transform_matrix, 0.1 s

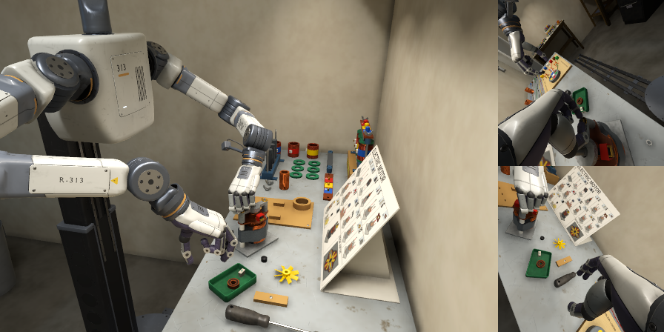R 440 -305 195, -2 -2 -100, 87 50 -3, 54, tips 15 12 124, 24 82 126, 6 81 126, -10 40 66, -21 39 59. L 439 -18 132, 7 -2 -100, 23 97 0, 0, tips 17 -35 106, 19 -57 108, 7 -43 66, -9 -40 59, -21 -40 53. Base. Camera 668 -846 644, -22 89 -39, 97 24 -1
right matrix: -0.499 0.867 -0.021 0.440 0.867 0.498 -0.024 -0.305 -0.011 -0.030 -0.999 0.195; gripper: 0.054; thumb: 0.015 0.012 0.124; index: 0.024 0.082 0.126; middle: 0.006 0.081 0.126; ring: -0.010 0.040 0.066; little: -0.021 0.039 0.059
left matrix: -0.970 0.233 0.071 0.439 0.232 0.972 -0.017 -0.018 -0.073 0.000 -0.997 0.132; gripper: 0.000; thumb: 0.017 -0.035 0.106; index: 0.019 -0.057 0.108; middle: 0.007 -0.043 0.066; ring: -0.009 -0.040 0.059; little: -0.021 -0.040 0.053
base: 0.000 0.000 0.000

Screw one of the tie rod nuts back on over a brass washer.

right matrix: -0.499 0.867 -0.020 0.441 0.867 0.498 -0.024 -0.305 -0.011 -0.030 -0.999 0.195; thumb: 0.015 0.013 0.124; middle: 0.006 0.082 0.126
left matrix: -0.970 0.234 0.069 0.440 0.234 0.972 -0.018 -0.018 -0.071 -0.001 -0.997 0.132; gripper: 0.004; thumb: 0.017 -0.033 0.106; index: 0.019 -0.059 0.108; middle: 0.007 -0.043 0.067
